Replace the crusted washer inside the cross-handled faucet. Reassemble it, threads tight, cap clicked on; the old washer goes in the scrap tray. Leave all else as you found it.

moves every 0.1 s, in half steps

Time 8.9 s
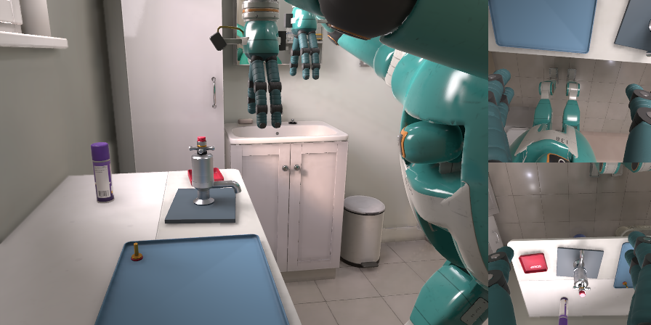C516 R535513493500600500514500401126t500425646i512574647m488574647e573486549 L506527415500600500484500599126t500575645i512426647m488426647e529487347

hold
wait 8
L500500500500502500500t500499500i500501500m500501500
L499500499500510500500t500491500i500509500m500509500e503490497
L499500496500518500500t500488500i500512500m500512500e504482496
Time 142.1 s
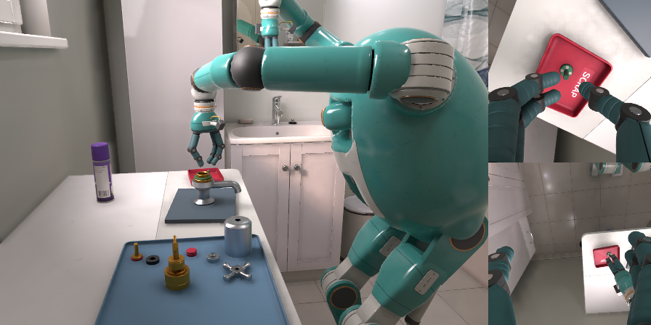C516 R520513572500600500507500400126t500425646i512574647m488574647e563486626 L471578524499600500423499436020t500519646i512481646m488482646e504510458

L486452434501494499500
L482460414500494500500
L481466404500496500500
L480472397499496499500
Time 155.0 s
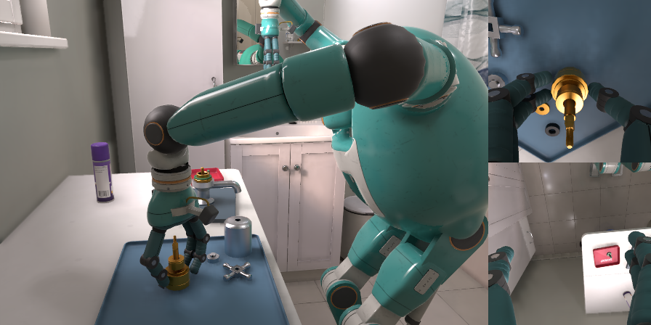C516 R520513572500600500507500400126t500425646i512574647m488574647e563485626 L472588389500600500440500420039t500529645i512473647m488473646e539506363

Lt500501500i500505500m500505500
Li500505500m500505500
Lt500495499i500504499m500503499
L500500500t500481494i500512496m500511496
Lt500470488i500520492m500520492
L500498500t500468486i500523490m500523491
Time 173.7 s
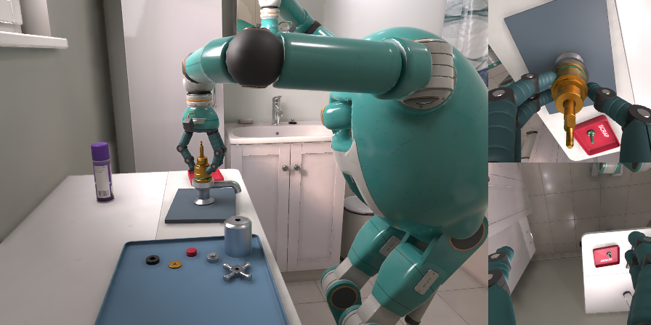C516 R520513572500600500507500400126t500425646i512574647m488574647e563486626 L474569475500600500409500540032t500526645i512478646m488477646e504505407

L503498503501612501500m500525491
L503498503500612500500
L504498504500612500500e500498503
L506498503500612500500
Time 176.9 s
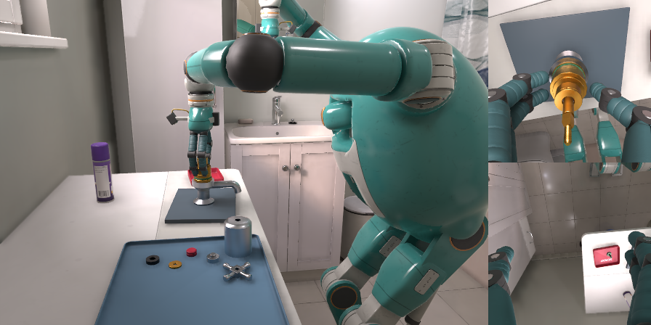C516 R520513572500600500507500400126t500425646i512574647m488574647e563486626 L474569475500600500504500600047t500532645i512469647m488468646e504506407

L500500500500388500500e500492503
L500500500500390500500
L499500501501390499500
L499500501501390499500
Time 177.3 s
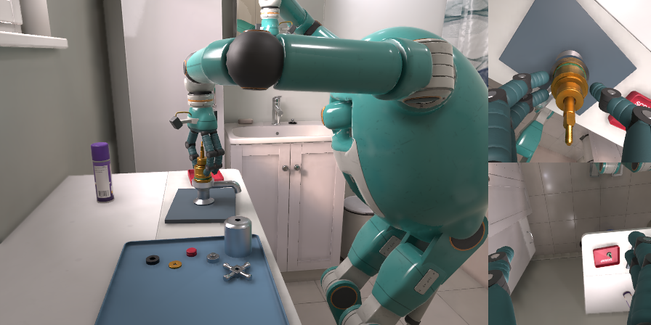C516 R520513572500600500507500400126t500425646i512574647m488574647e563486626 L474569476500600500428500570047t500532645i512469647m488468646e504505407

L499500499500388500500
L499500499499390499500e500490503
L500500500499390499500
L500500500500388500500
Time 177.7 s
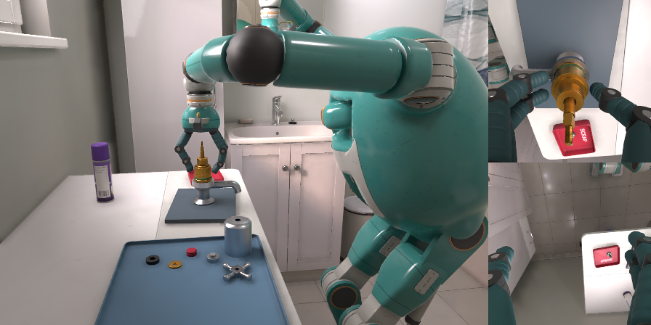C516 R520513572500600500507500400126t500425646i512574647m488574647e563486626 L474569475500600500400500504047t500532645i512469647m488468646e504504408

L501500499500388500500
L501500499500390500500
L500500500500390500500
L500500500500388500500
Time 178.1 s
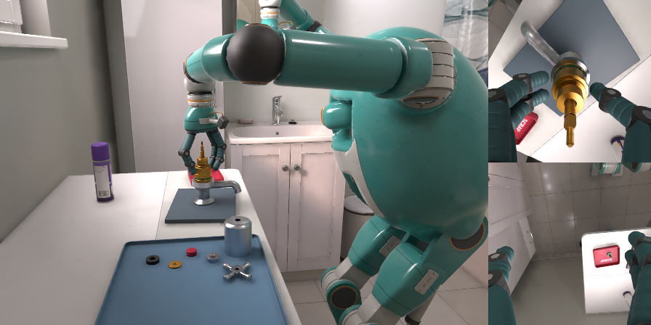C516 R520513572500600500507500400126t500425646i512574647m488574647e563486626 L474569475500600500439500421047t500532645i512469647m488468646e505503407

L500500500500390500500e500490503
L501500499501402499500
L500498500501416499500t500497500i500504500m500504500
L500500500499442499500t500496500i500505500
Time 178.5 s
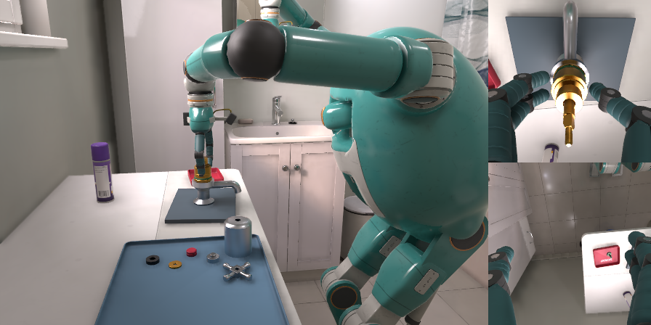C516 R520513572500600500507500400126t500425646i512574647m488574647e563486626 L474569475500600500503500400044t500531645i512470647m488470646e505502407

L500500500500468500500i500505500m500504500
L500500500500484500500t500496500i500505500m500504500
Lt500496500i500505500m500504500
Lt500501500i500505500m500504500
Li500499500m500504500
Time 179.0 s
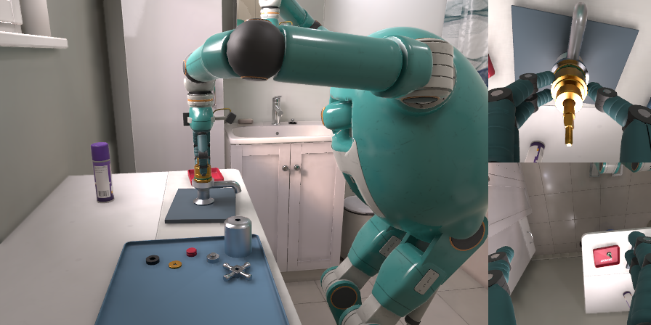C516 R520513572500600500507500400126t500425646i512574647m488574647e563486626 L474569475500600500513500401036t500528645i512475647m488474646e505502408

L500502500500508500500t500493498i500505498m500504499
L501502499500548500500t500480494i500515495m500513496
L501500499500588500500t500476492i500518494m500516495
L500500500500606500500m500516495
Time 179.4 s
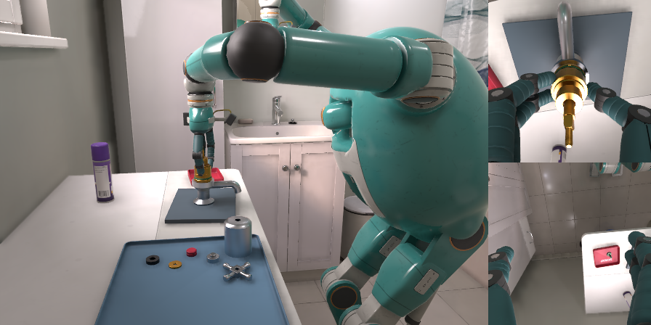C516 R520513572500600500507500400126t500425646i512574647m488574647e563486626 L474569475500600500479500402033t500526645i512477646m488476646e505503407

L499500501500610500500t500478492i500518494m500518494e500500500
L500500503501610501500t500477492
L500500503501612501500t500474490i500521493m500520493
L500500500500500500500t500471488i500523492m500522492
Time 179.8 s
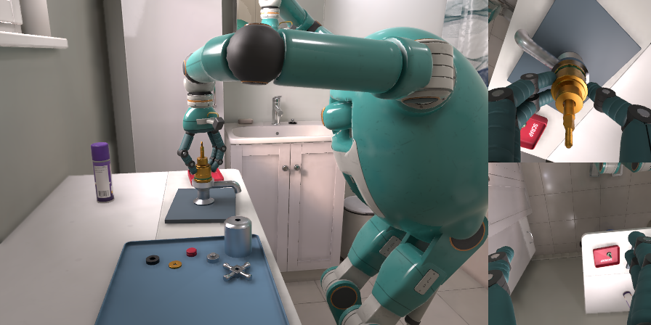C516 R520513572500600500507500400126t500425646i512574647m488574647e563486626 L474569475500600500414500449032t500526645i512477646m488476646e505503407

hold
hold
Li500522492
hold
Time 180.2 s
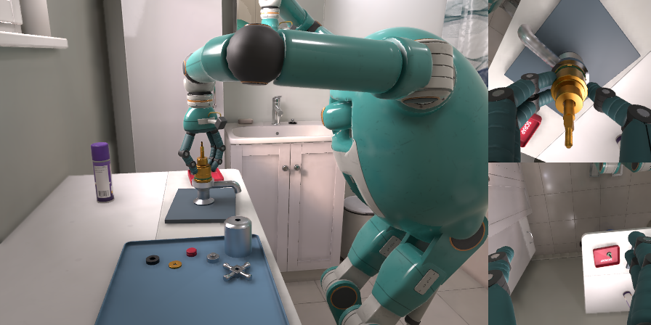C516 R520513572500600500507500400126t500425646i512574647m488574647e563486626 L474569475500600500426500433032t500526645i512478646m488476646e505503407

Lt500473489i500521493m500521493
Lt500486496i500510497m500510497
Lt500501500i500500501m500500501
Lt500502500i500499500m500498500
Lt500502500i500497500m500497500
Lt500503500i500496500m500497500
Li500497500m500497500
Li500497500
Li500497500m500498500
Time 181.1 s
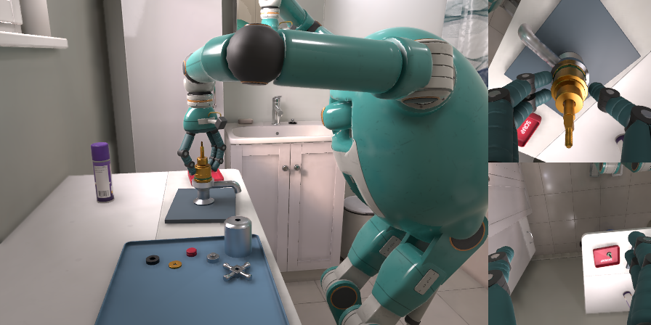C516 R520513572500600500507500400126t500425646i512574647m488574647e563486626 L474569475500600500426500432042t500531645i512472647m488471646e505503407

Li500497500m500498500
hold
L500494500
L500482500i500501500m500501500
L500474500t500496500i500505500m500505500
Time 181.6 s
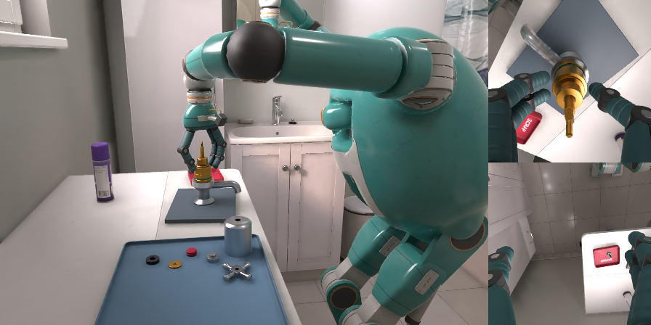C516 R520513572500600500507500400126t500425646i512574647m488574647e563486626 L474567475500600500426500432044t500531645i512470647m488470646e505502407

L500474500
L500482500t500496500i500505500m500505500
L500492500t500496500i500505500m500505500
Lt500496500i500505500m500505500
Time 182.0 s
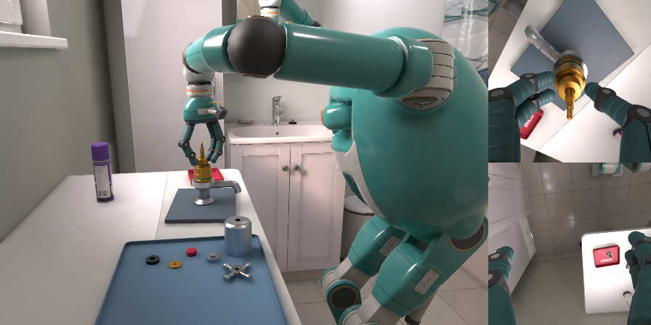C516 R520513572500600500507500400126t500425646i512574647m488574647e563486626 L474564475500600500426500432032t500526645i512477647m488477646e505501407

Lt500496500i500505500m500505500
Lt500496500i500505500m500505500
Lt500496500i500505500m500505500
Lt500496500i500505500m500505500
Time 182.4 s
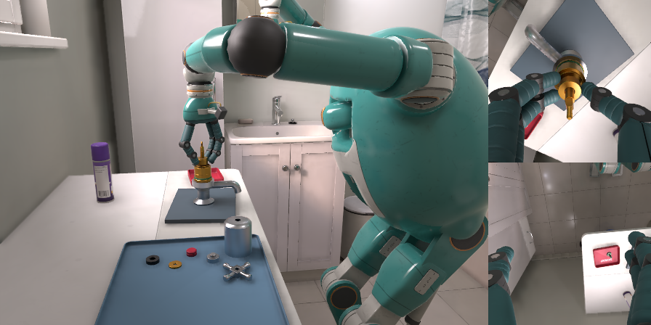C516 R520513572500600500507500400126t500425646i512574647m488574647e563486626 L474564475500600500426500432022t500521645i512482647m488482646e505501407

Lt500501500i500505500m500505500
Li500505500m500499500
Lt500499500i500501500m500501500
Lt500490497i500507497m500507497
L499500499500518500500t500485495i500510496m500511496
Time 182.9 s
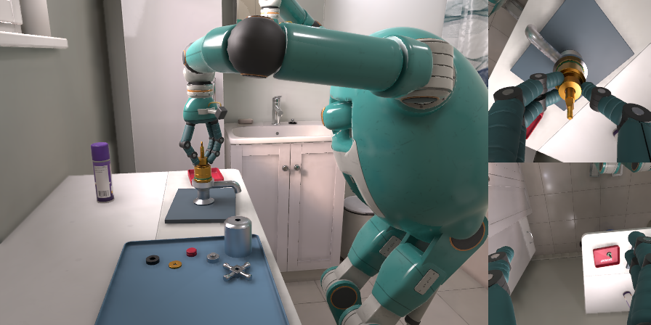C516 R520513572500600500507500400126t500425646i512574647m488574647e563486626 L474564475500600500425500434018t500520645i512486646m488484646e505501407

L499500499500548500500t500488496i500509496
L500500500500566500500t500487495i500510496m500511496
L500500500500572500500t500485494i500512495m500513495
L500500500500490500500t500483493i500514494m500514495
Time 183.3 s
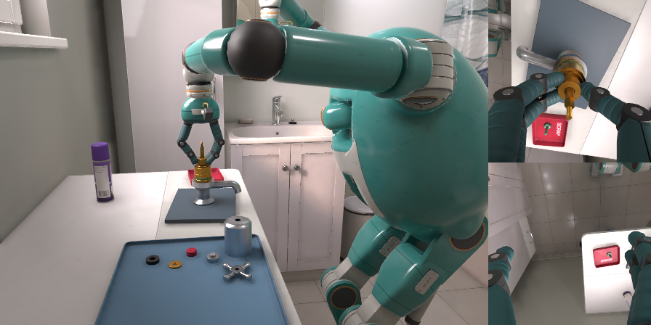C516 R520513572500600500507500400126t500425646i512574647m488574647e563486626 L474564475500600500405500470017t500519645i512486646m488485646e505502407

hold
L500500500500484500500i500513495
Li500512495
hold
Lt500486495i500509497m500511496
Lt500495499i500504499m500504499
Lt500501500i500499500m500499500
Lt500502500i500498500m500498500
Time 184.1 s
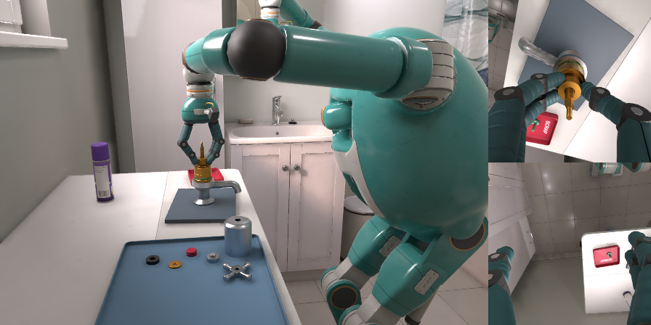C516 R520513572500600500507500400126t500425646i512574647m488574647e563486626 L474564475500600500411500454018t500520645i512486646m488484647e505502407

Lt500503500i500497500m500497500
Lt500504500i500496500m500496500
Lt500508500i500487500m500490500
Lt500505500i500486500
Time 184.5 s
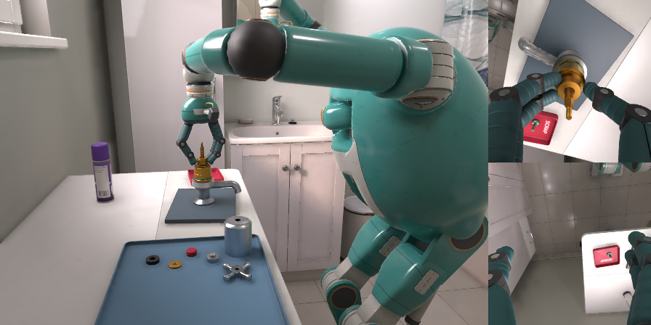C516 R520513572500600500507500400126t500425646i512574647m488574647e563486626 L474564475500600500411500454029t500525645i512481646m488479647e505502407

Li500491500m500494500
Li500497500m500498500
Li500501500
Li500501500
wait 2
L500486500
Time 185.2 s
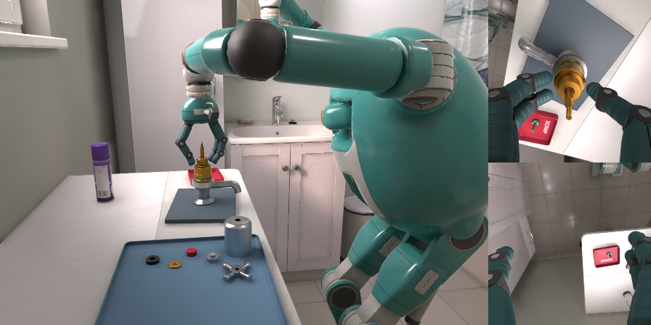C516 R520513572500600500507500400126t500425646i512574647m488574647e563486626 L474564475500600500411500454038t500528645i512473646m488473647e505502407

L500470500
L500456500
L500448500
L500446500500502500500
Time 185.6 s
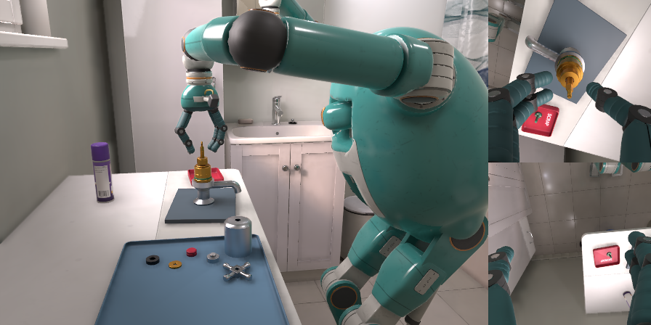C516 R520513572500600500507500400126t500425646i512574647m488574647e563486626 L474555475500600500411500454038t500528645i512473646m488473647e505497407

L500450497500508500500t500505500i500496500m500495500
L505462490500520500500t500513500i500487500m500487500
L508474482500530500500t500513500i500487500m500487500
L513486467500534500500m500491500
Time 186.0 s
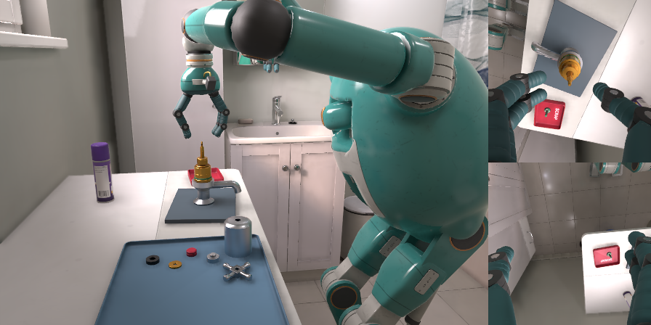C516 R520513572500600500507500400126t500425646i512574647m488574647e563486626 L475546473500600500406500466058t500538645i512464647m488463647e507494406

L518496454500536500500
L523506442500536500500
L527514432500536500500
L529524425500536500500e540506428
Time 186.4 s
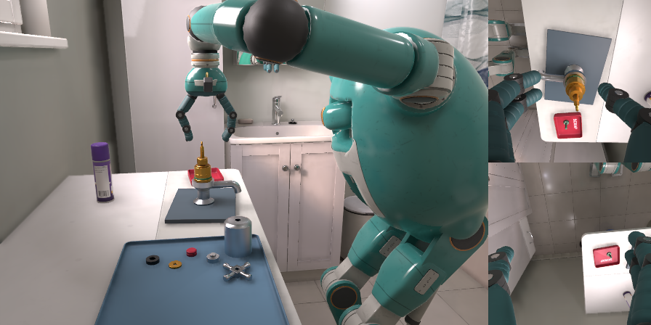C516 R520513572500600500507500400126t500425646i512574647m488574647e563486626 L480547461500600500400500493065t500542645i512460646m488460647e512495393

L531530421500536500500
L531532421499534499500
L531534421497534500500
L529538422500536500500
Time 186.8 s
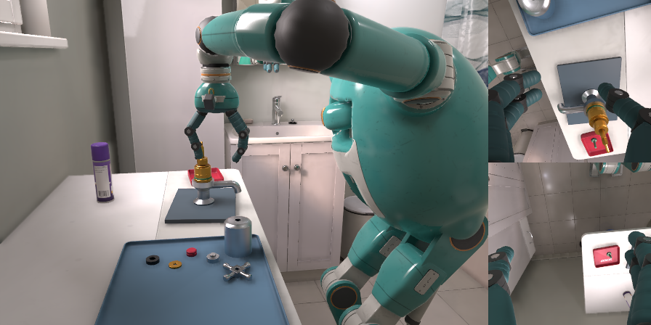C516 R520513572500600500507500400126t500425646i512574647m488574647e563486626 L486554443500600500402500520065t500542645i512460646m488460647e523497378

L531540424500536500500
L528540426500536500500
L527540432500536500500
L523540442500536500500
